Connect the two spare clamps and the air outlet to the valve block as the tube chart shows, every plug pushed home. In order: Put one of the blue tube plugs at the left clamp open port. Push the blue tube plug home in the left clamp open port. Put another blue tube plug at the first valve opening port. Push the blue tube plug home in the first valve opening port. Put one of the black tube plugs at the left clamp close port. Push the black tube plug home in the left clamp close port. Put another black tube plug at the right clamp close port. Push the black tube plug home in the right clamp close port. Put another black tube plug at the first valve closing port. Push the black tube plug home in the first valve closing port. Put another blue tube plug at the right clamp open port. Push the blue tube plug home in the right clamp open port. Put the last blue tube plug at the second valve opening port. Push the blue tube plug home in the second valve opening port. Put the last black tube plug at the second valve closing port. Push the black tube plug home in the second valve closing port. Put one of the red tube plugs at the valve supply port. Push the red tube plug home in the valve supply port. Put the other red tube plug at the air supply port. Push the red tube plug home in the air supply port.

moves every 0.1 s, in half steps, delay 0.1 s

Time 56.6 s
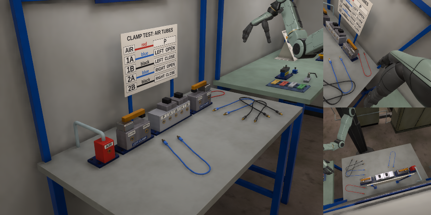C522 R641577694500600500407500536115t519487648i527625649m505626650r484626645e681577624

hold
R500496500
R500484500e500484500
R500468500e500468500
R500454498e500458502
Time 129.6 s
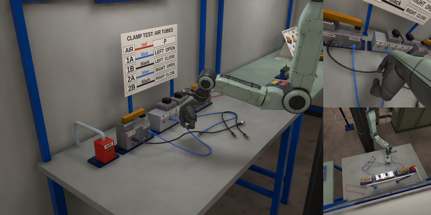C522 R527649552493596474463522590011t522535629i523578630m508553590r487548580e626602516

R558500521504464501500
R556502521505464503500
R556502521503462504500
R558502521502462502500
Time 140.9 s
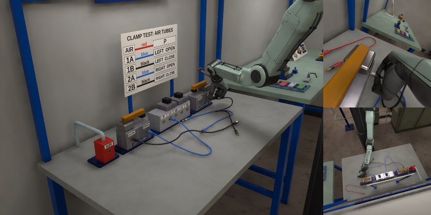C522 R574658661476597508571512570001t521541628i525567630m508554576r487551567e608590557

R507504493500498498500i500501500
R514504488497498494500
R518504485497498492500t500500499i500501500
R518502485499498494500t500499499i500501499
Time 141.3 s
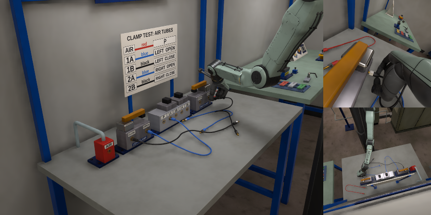C522 R576659660478597506570511570003t521539628i525569631m508554576r487551567e609591555

Rt500499500
R504500497t500500501i499503500m500499505r500498506
Rt501501501m500498509r500498508
Rt501502501m500498509r500499511
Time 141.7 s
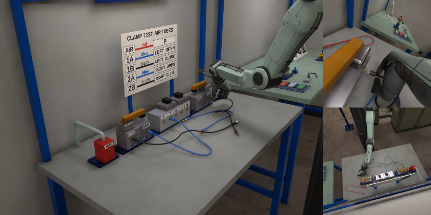C522 R578659658480598506570510571004t521538628i524571630m508553579r487550570e610592554

Rm500500507r500499512
Rm500500503r500500511
Rm500500503
Rm500500502r500500502
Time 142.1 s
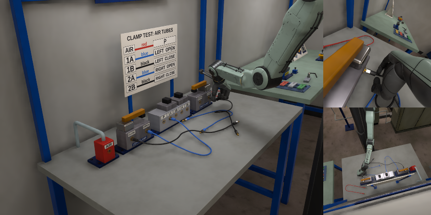C522 R578659658480598506570510571003t522540629i524572630m508552587r487549584e610592554

Rt500504500i500496500m500501502r500500496
R498500500t501505500i501495500r500500495
Rt500505500r500500496
Rt500504500i500495500
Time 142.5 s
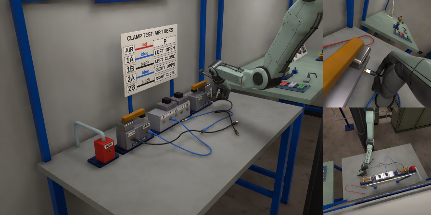C522 R578659658480598506570510571000t522544629i525568631m508552589r487549581e610592554

Rt500503500i500495500
Rt500504500
Rt500502499i500498499
Rt501511494i502490494m500500498r500500497
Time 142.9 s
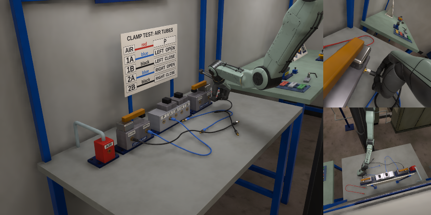C522 R578659658480598506570510571000t522545630i524567632m508553590r487549580e610592554

Rt503519488i504482488m500499496r500500496
Rt504523486i505478486
R500500502m500500496r500500496
R498500502t503519489i504481489m500500496
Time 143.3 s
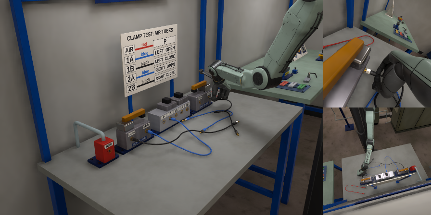C522 R578659658480598506570510571000t523547628i525566630m508552586r487549577e610592554

R494500503t502516491i503484491m500500496r500500497
R491498506t501512494i502488494m500500496r500500497
R487496510t501513493i502487493m500500496r500501497
R482496513t502515492i503485492m500500496r500501497
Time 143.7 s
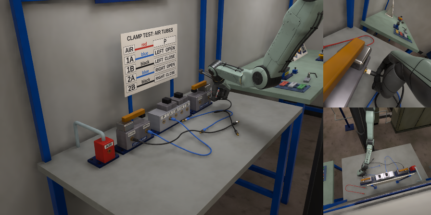C522 R577659658480598506570510570000t522546629i525566631m508552581r487549572e609591554

R480496515500498500500t502518490i502483490m500500497r500501497
R478494516500498500500t502520488i500482488m500501498r500501497
R478496516t503521487i503479487m500501498
R483498517m500502499r500501498
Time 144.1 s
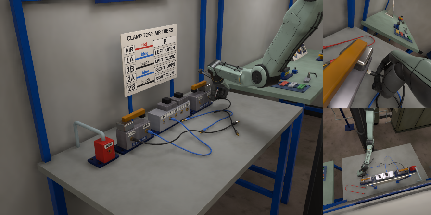C522 R576659659480598505570510570000t522547628i525566630m508553577r487551569e608590556

R488498514t504521487m500501499
hold
hold
R493496509
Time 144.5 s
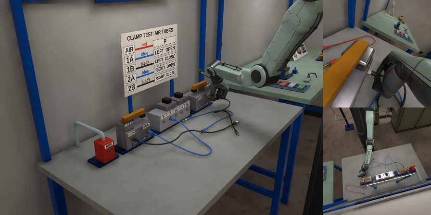C522 R576659659480598506570510571000t522547628i525565630m508554576r487551567e608590557

R498496502
R504496499
R508498497
R505498495
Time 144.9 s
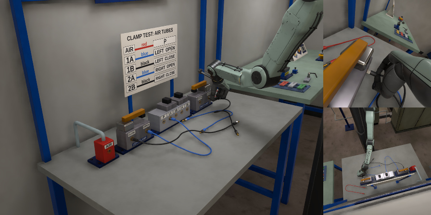C522 R576659659480598506570510571000t522547628i525565630m508554576r487551567e609591555

Rt503518490i504483490r500501499
R504498497
Rt503520489i504482489
Rt503522487i504480487r500500501
Rt503521487
R502500500t502514492i503487492m500499503r500498503
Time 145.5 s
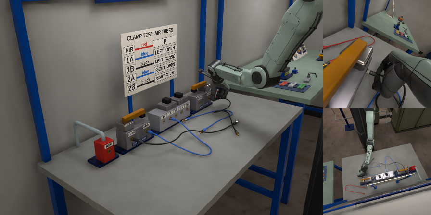C522 R577659659480598505570510571000t522547628i525565630m508554576r487552567e609591555

R500500502t501500497i500501497m500499507r500498506
R502498500t500490500i499511500m500497510r500496509
R504494497t500488501i498513501m499500510r500498510
R506482497t499488502i498512502r500499508
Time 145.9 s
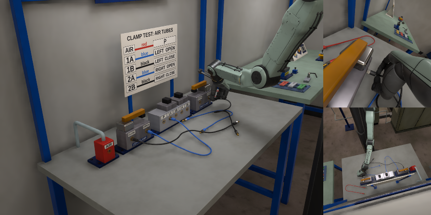C522 R577659659480598506570510571001t523541627i524571629m508551584r487548575e609591555

R507474495t500495501i500504501m500500503r500500503
R514462488t500499500m500500502
R523454480t500502500i500499500
R535460468
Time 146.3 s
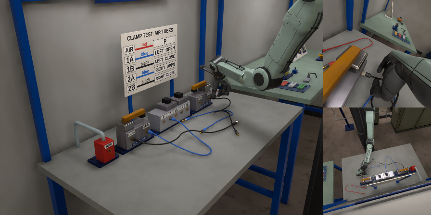C522 R579653658480598506570510571012t522534629i524579631m508552589r487548580e611592553

R544468460t500501500
R542480463
R534490472
R520498485
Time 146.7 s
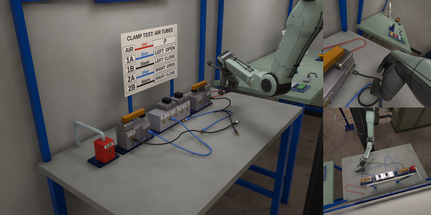C522 R588645649480598506570510571011t522535629i523578631m508552590r487548580e616596544

hold
R500500500
hold
B501500500
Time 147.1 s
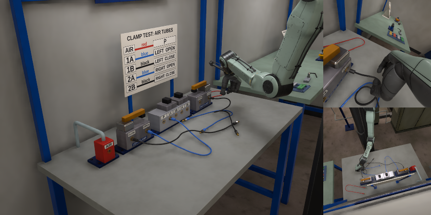C522 R590645648480598506570510571011t522535629i523578631m508552590r487548580e618597542

B508500500
B522500500
B535500499
B542500499
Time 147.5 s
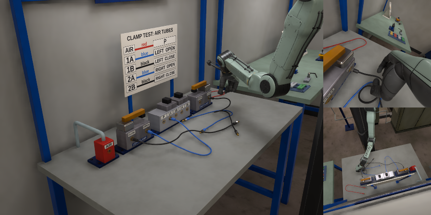C522 R584645649479598506570511571011t522535629i523578631m508552590r487548580e613597542

B543500499
B537500500
B525500500
B511500500
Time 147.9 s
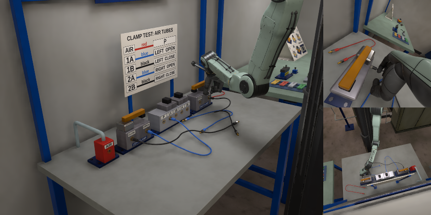C522 R565646650481598506570510571011t522535629i523578631m508552590r487548580e595597544

hold
hold
hold
hold
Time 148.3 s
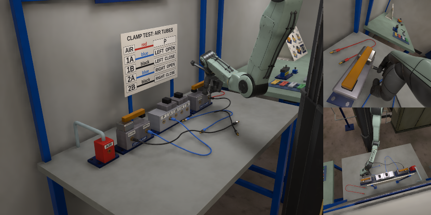C522 R565645650480598506570510571011t522535629i523578631m508552590r487548580e593597545

hold
hold
hold
R508500487500510502500t500501500i500498500
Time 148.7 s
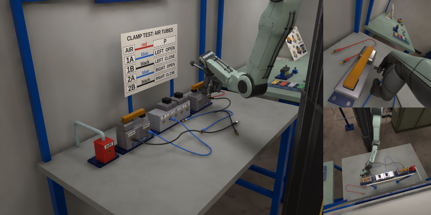C522 R565645650480598506570510571011t522535629i523578631m508552590r487548580e593597544

R514504473500520502500t500501499i500498499m500500499
R518506463500528502500t501504498i501495498m500500497r500501497
R523506456501534504500t500500499i500499500m500501500r500501500
R527506453501536504500t500499501i500501501m500500501r500500501
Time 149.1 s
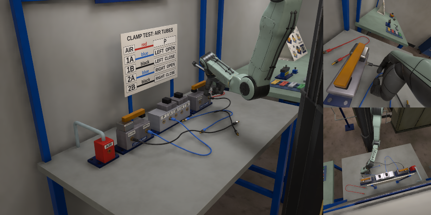C522 R567646646480598509579511561008t522537628i524576630m508552588r487548579e594598541

R527508453501536504500
R525506453501536504500i500501500
R525508453501538504500
R523506454501538504500
